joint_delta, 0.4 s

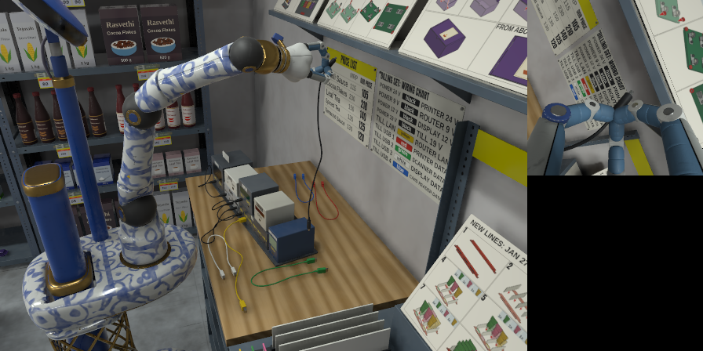R joints 73 11 33 59 54 64 3, 552 -239 1540, 95 18 -26, 29 -82 49, 0, tips 0 -9 134, 5 3 131, -7 6 134. Torso joints 568. Base. Camera -45 -1135 1790, 37 80 -46, 90 -43 -2

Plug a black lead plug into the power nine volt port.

R502499501503504499497499t500509494i492496495m511492491 B500500500
